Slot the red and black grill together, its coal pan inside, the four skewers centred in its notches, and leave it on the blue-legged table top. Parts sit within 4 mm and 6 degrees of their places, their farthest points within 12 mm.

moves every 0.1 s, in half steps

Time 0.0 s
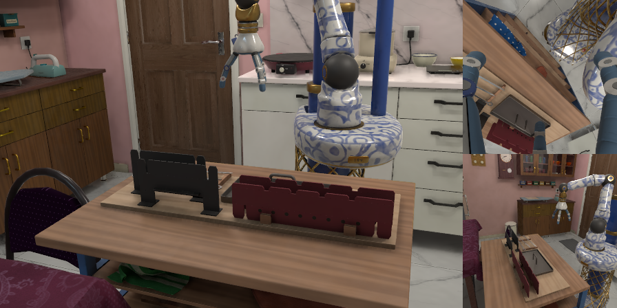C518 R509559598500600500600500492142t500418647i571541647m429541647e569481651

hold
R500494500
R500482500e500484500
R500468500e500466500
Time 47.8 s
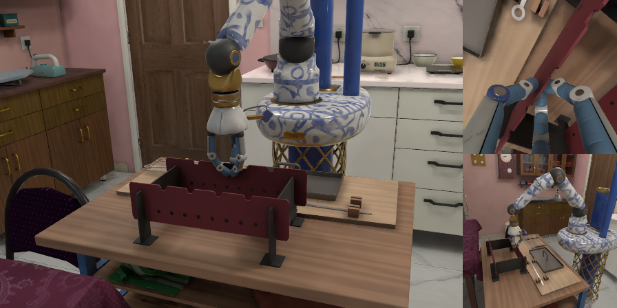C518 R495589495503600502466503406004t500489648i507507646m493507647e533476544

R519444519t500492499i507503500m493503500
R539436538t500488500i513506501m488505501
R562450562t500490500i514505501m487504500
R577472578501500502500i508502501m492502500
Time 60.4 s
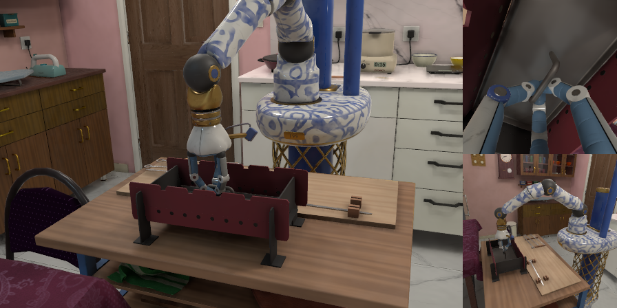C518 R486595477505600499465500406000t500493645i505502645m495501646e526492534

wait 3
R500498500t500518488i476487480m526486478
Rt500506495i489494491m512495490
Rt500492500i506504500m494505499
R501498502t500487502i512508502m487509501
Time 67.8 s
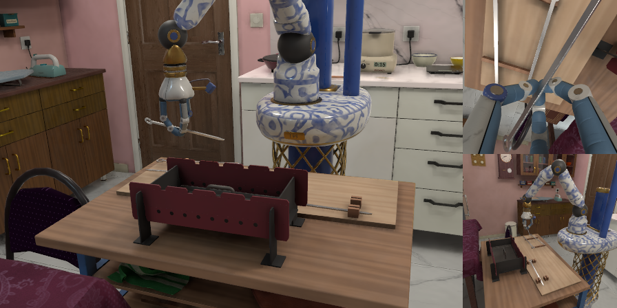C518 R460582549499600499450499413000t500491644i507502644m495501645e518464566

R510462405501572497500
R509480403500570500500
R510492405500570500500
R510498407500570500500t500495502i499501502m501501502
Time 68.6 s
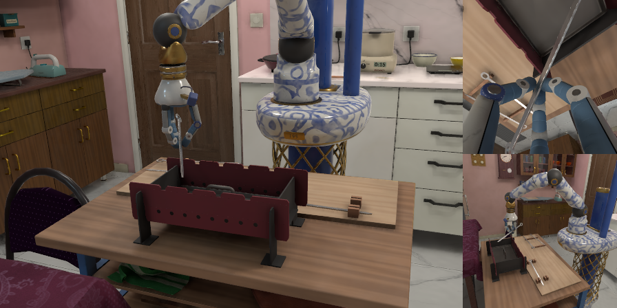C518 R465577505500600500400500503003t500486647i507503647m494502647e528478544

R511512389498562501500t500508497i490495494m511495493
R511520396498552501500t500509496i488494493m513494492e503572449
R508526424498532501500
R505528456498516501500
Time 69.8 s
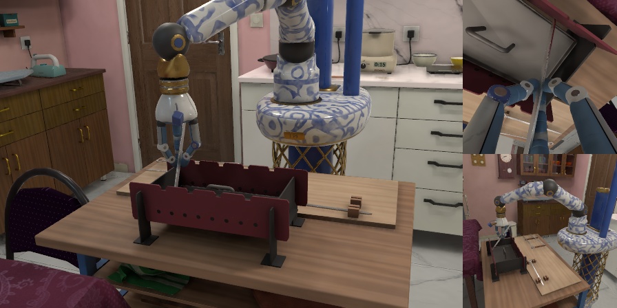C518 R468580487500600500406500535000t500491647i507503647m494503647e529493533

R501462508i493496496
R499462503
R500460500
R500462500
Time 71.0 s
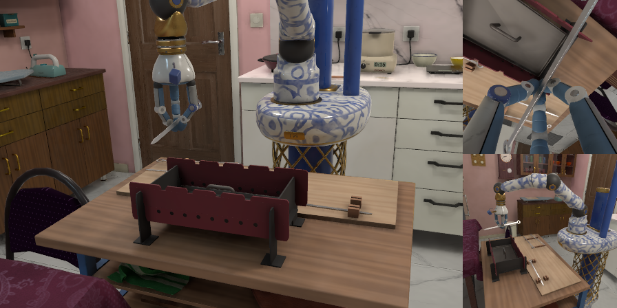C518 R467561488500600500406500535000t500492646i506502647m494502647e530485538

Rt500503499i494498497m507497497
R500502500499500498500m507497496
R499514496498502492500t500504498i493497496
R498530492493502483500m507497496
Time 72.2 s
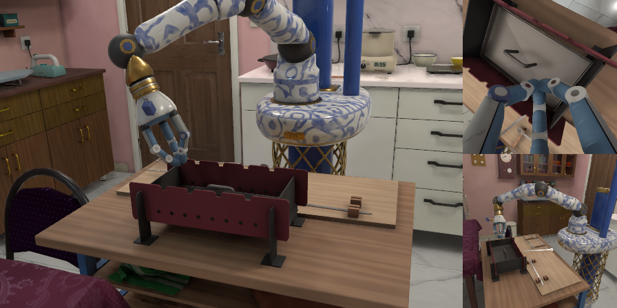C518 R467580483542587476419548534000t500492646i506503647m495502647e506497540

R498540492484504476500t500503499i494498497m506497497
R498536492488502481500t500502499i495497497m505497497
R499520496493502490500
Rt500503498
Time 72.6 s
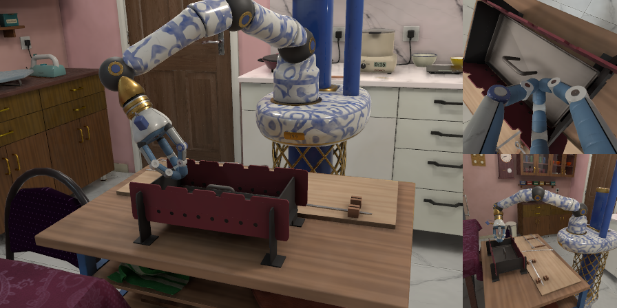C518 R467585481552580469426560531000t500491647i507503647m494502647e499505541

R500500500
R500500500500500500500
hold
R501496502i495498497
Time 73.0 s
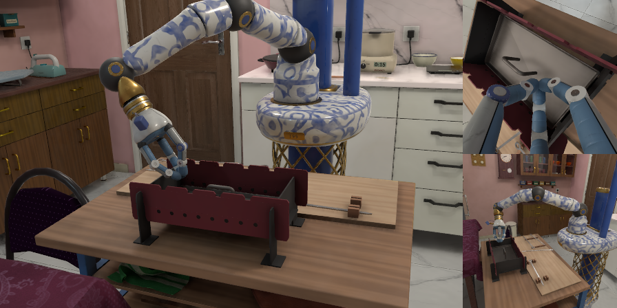C518 R467585481552580469426560531000t500491647i507503647m494502647e499505541

R501482508t500500499i499500498m501500498
R499464523503506501500t500494500i506504499m494504499
R499456557507522508500t500490500i510506500m489507500
R500458592511540515500i510506500
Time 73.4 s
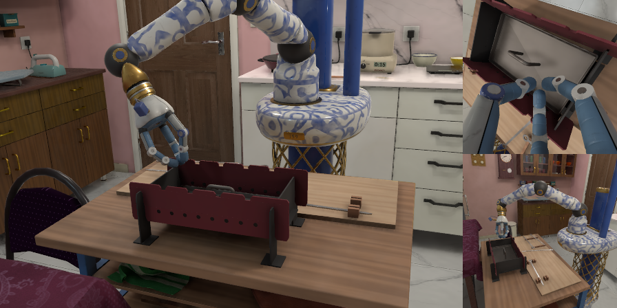C518 R467579489545583466428556541013t500484646i513506646m488506646e502496543

R503468610516554518500e582386533
R503480615522562518500i503502500m497502500
R503492608526566517500
R503496602528566514500i499501500
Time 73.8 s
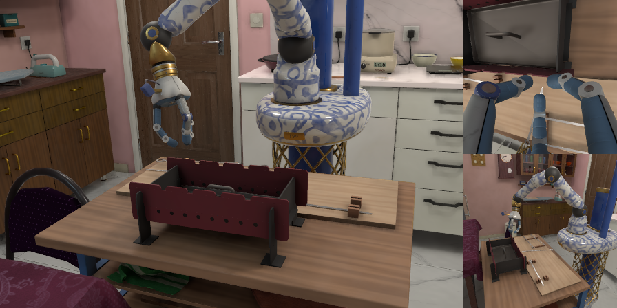C518 R467576512519592465448540576022t500481646i517509646m483509647e519475550

R502498598531566511500
R500502594532566507500
R500512594533566504500m501500500e551494488
R499526597532566500500e539514471
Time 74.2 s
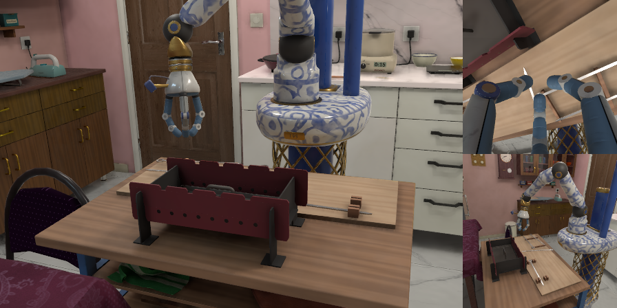C518 R466577532502598480489520597022t500481646i516510646m483509647e530469553

R498548593531564499500e518536457
R497572589530562495500
R496592568523546495500
R497600543516528497500
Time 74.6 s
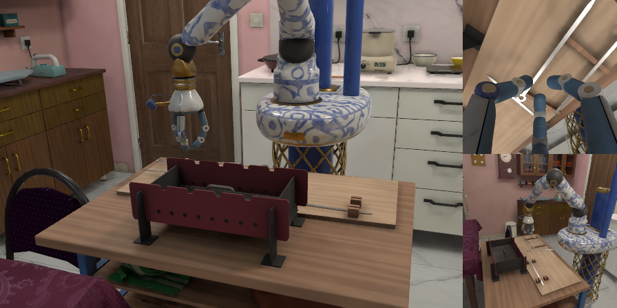C518 R466590547501600496524504597022t500481646i516510646m484509647e529478544

R499584523508514499500
R501556510
R501528504
hold
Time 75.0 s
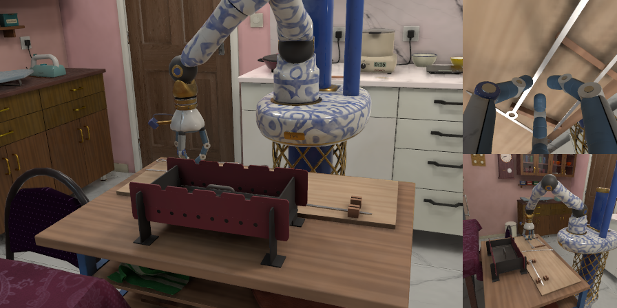C518 R466604551501600500530500595022t500481646i516510646m484509647e524486539

hold
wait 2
R499510498
R499520498
R499528498
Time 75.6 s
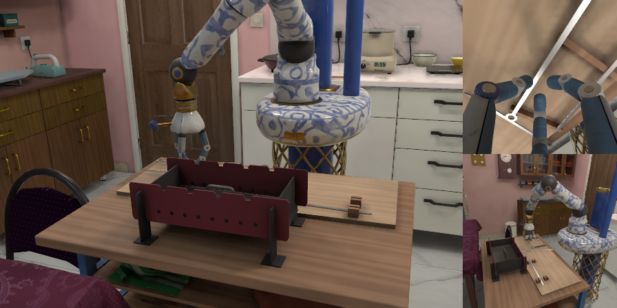C518 R466606550501600500530500595022t500481646i516510646m484509647e523487539

R500528500
R500522500
R500516500
R500508500
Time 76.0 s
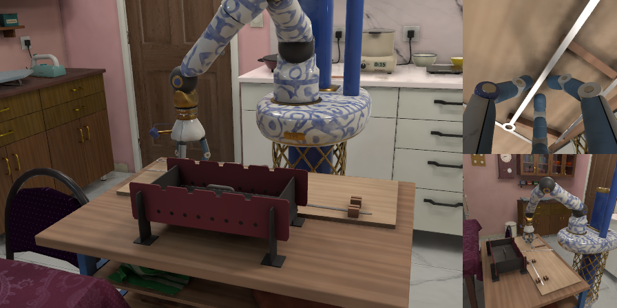C518 R466611550501600500530500595022t500481646i516510646m484509647e521490538

hold
hold
Rt500502500i499499500m503499500
Rt500505500i497498500m504497500
Rm504497500
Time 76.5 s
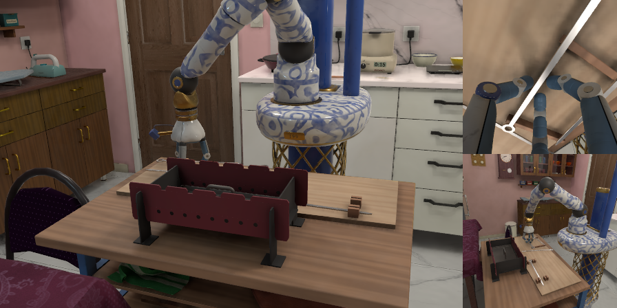C518 R466611550501600500530500595018t500483646i515509646m486509647e520490538

Rt500505500i497498500m505497500
Rt500505500i497498500m505497500
Rt500499500i497498501m501500500
Ri496497500
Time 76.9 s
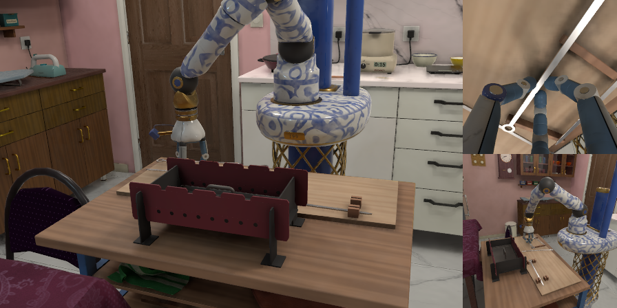C518 R466611550501600499530500595012t500486647i513508647m489507648e520490538

Rt500499499i496497500
Ri495497499
Ri495497500
Ri495496500
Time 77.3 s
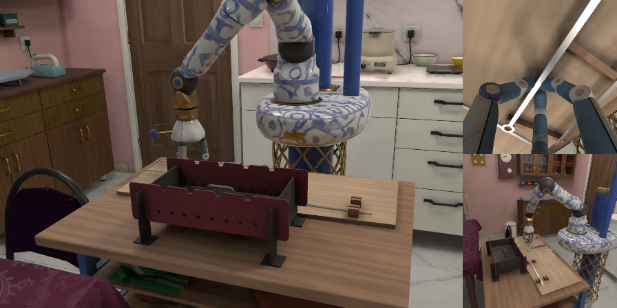C518 R466611550501600499530500595011t500484647i509506647m489507647e520490538

Rt500503499i498498498m503497498
Rt500506497i495496495m507495496
Rt500510496i491494493m511493494
R500496500t500510496i492493494
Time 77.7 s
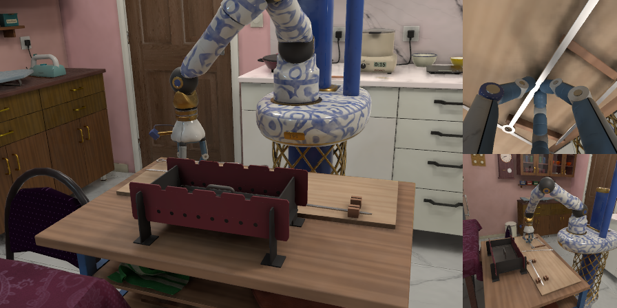C518 R466611550501600500530500595005t500485646i506505646m492505645e520490538

R500480500t500509496i491494494
R499456498500498500500e525478505
R501424489500494500500
R502398479500486500500
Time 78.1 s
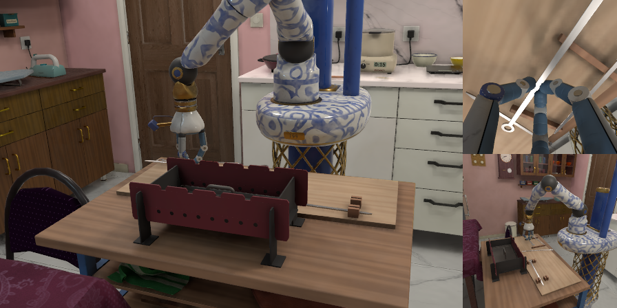C518 R466602549501600499528500596004t500486646i505505645m493505645e525486539

R500390460500466500500
R501396443502446499500
R501416424502434499500
R502438413500430500500
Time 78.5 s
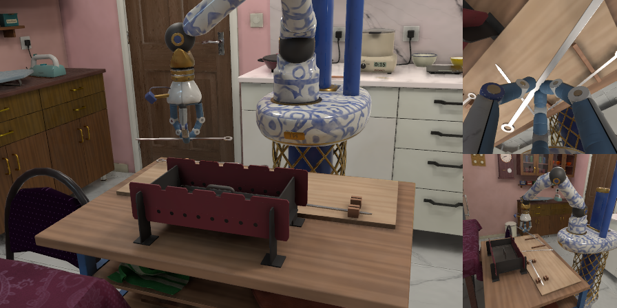C518 R466581538500600500496500600004t500486646i505505645m493505645e534476545

R500462408500428500500
R501478405500428500500e500512487
R501492403500430500500
R502498401498430501500
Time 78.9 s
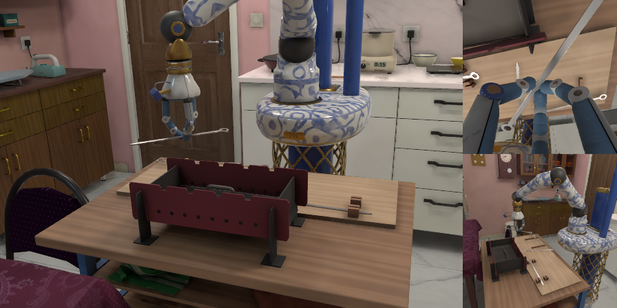C518 R466576519500600501447499585004t500486646i505505645m493505645e535477543

R501502397498430501500
R500506393498430501500
R500512389497436499500
R502520392497446499500
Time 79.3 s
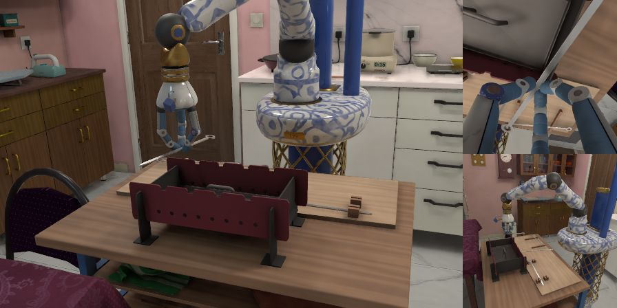C518 R467577497500600501413500549004t500486646i505505645m493505645e530485538

R502526422498466501500
R501528456498484501500
R500518481
hold
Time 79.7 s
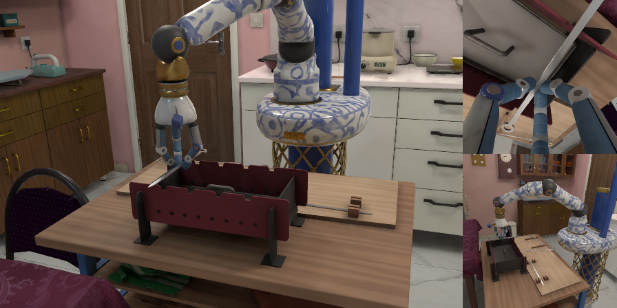C518 R467582485500600501406500534004t500486646i505505645m493505645e526493534

hold
hold
R500512500500500500500
R500524500502498499500
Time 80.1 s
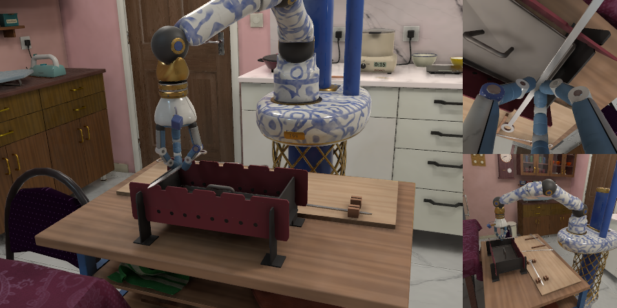C518 R467583485500600500406500534004t500486646i505505645m493505645e526493534

R500528500
R498522501
R500512500
hold
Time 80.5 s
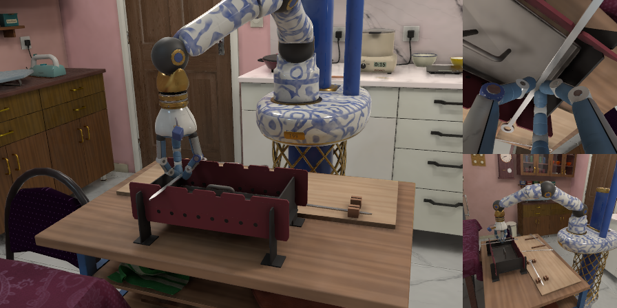C518 R467588485500600501406500534004t500486646i505505645m493505645e525496533

hold
hold
Rt500506497i494494496m506496496
Rt500502499i498498499m502499499
Rt500499500i501500500m499500500
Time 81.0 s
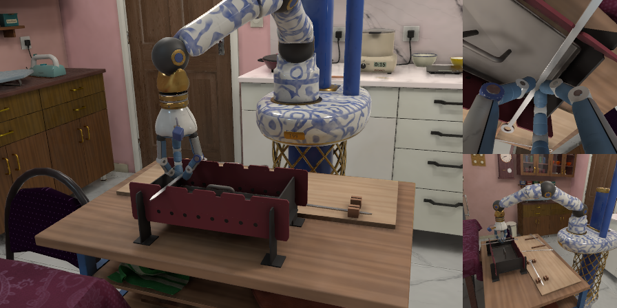C518 R467588485500600501406500534005t500485646i506505646m493505645e525496533

Rt500499500i501501500m499501500
Rt500498500i501501500m498501500
Rt500498500i502501500m498501500
Rt500496500i506503500m495503500
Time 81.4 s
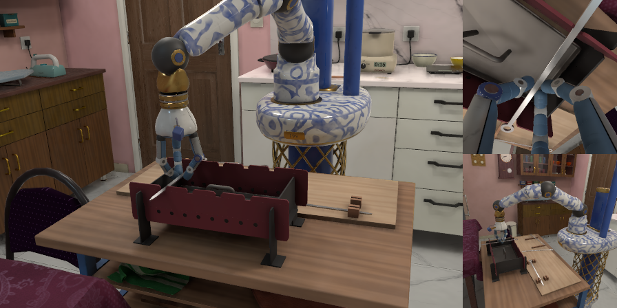C518 R467588485500600501406500534009t500483647i507506646m491507645e525496533

Ri508503500m494503501
Rt500499500i507503501
Rt500501500i505501501m496501501
hold
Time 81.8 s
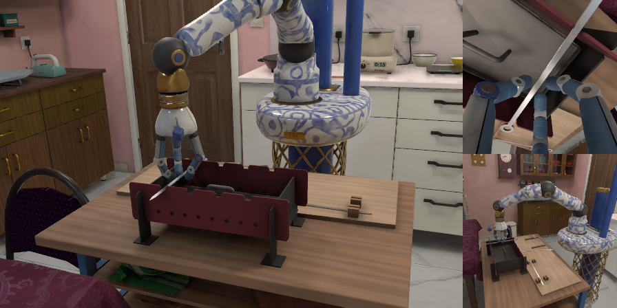C518 R467588485500600501406500534020t500481647i515509646m485509646e525496533

hold
R499496503
R499482509
R499466523500496500500e512476511
R501458556500482500500
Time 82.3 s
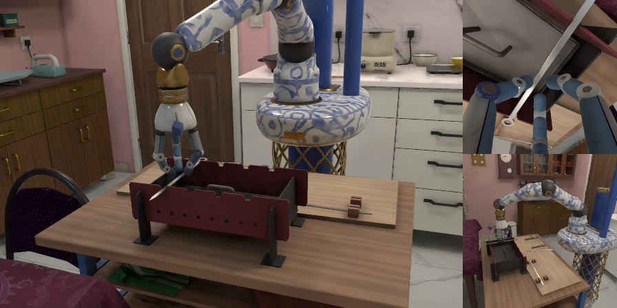C518 R467584487500600501406500533021t500481647i516509647m484509646e526493534

R501458588500464500500
R498470612502448499500
R497482623502438499500
R498492620502432499500
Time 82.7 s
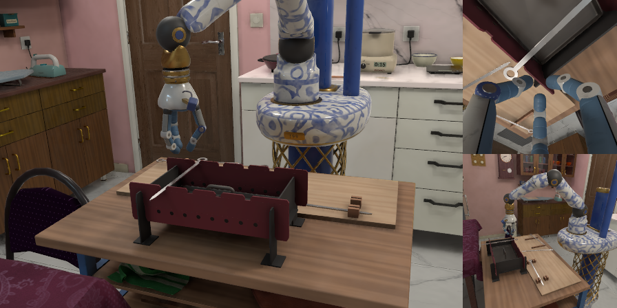C518 R467578505500600500400500506021t500481647i516509647m484509646e528477545

R499498618502430499500
R498500612502428499500
R498500608502428499500
R498500606500430500500
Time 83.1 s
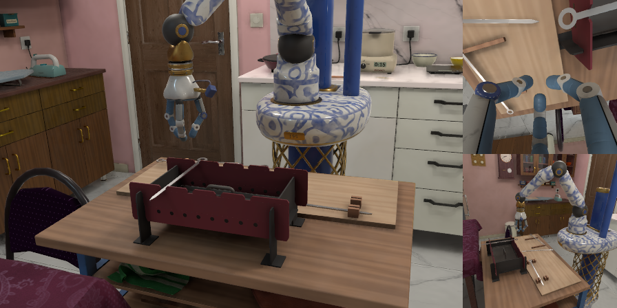C518 R466578531499600500413499451021t500481647i516509647m484509646e525466559

R499500609500430500500
R500508613502430499500e483472558
R500520613502430499500e478482549
R499542609502434499500
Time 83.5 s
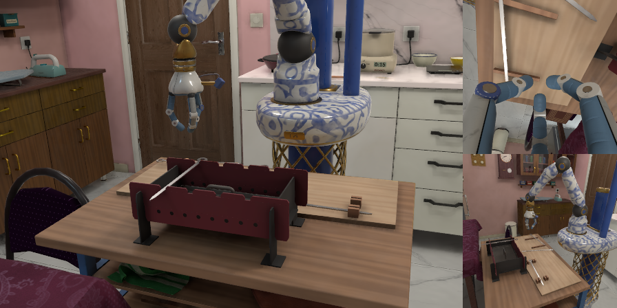C518 R466580554499600499447499415021t500481647i516509647m484509646e521459572

R498566601502440499500
R499586576502456499500
R501596550502472499500
R502580525500486500500
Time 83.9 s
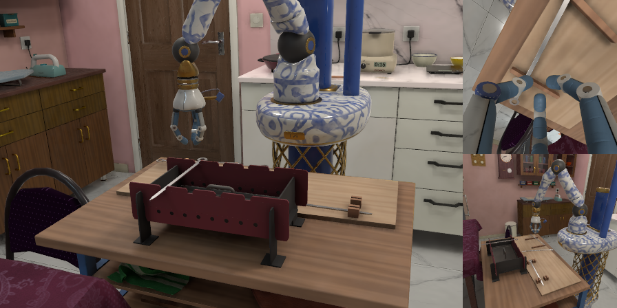C518 R465596571500600499477500403021t500481647i516509647m484509646e507464575

R499554511
R501526504
R500508500
hold
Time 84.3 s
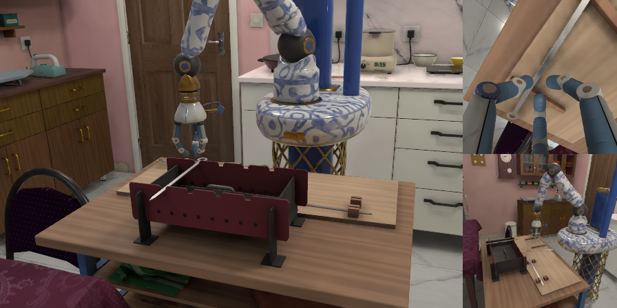C518 R465604572500600499479499402021t500481647i516509647m484509646e501468575

hold
R500510500
R499522498502498499500
R499528498
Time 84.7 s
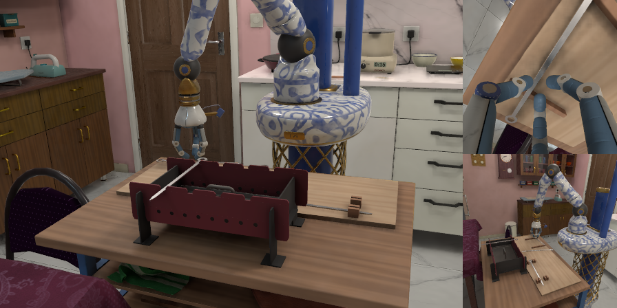C518 R465607572500600500480500402021t500481647i516509647m484509646e500469575

R500526500
R500522500
R500516500
R500508500
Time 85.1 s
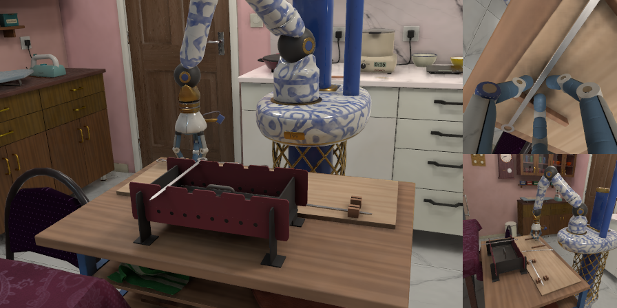C518 R465611572500600500480500402021t500481647i516509647m484509646e496473574

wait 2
R500500500
Rt500503500i498499500m502499500
Rt500505500i496498500m504498500
Rt500505500
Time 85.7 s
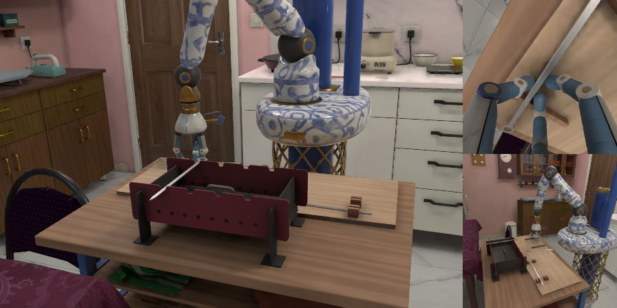C518 R465611572500600500480500402017t500483647i514508647m485508646e495473574

Rt500505500i496497500m504498500
Rt500501500i496497500m504497500
Ri500499500m504497500
Rt500500499m505497499
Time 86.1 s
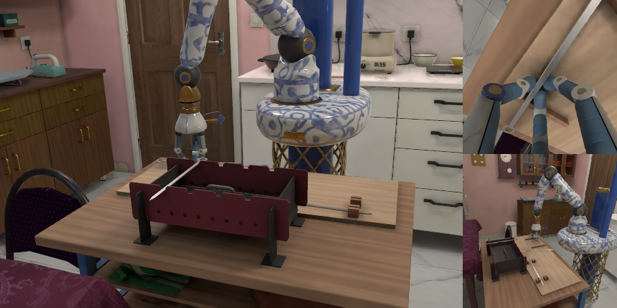C518 R465611572500600500480500402011t500485647i511507647m489507647e496473574

Ri501500499m505496499
Rm505496499
Rt500503499i497499499m502498499
Rt500506497i493496497m505496496
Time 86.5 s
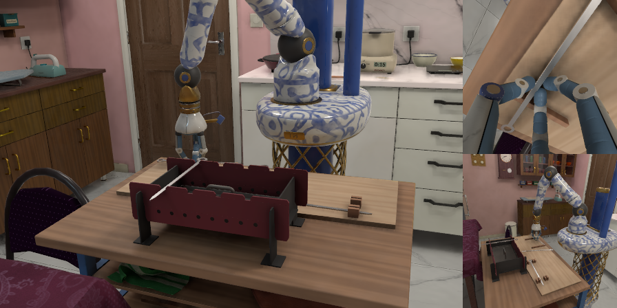C518 R465611572500600500480500402010t500484647i512507646m492505647e495473574

Rt500510496i490494495m508494494
R500496500t500510495i490494494m509493493
R500480500i493495496m508493495
R501460497t500509496i493495496m508493495
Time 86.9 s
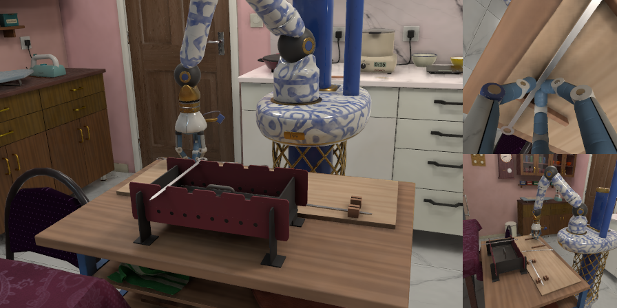C518 R465610572500600500480500402004t500486646i507506645m494505645e497472574

R501430491499502503500
R503406482500508500500
R506394465500522500500
R508394445500538500500
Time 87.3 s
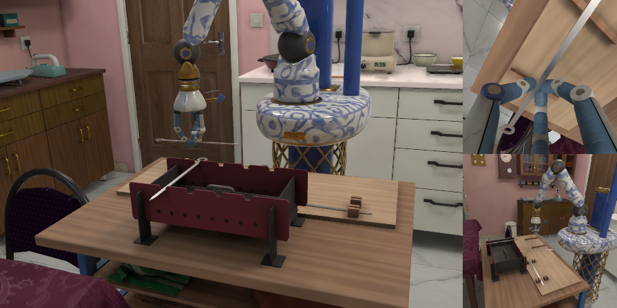C518 R466592568499600499473499404004t500486647i507505645m494505646e512462575

R511410423500550500500
R514430405501558497500
R516456390501564497500e546508454
R518478385500566500500e538520440
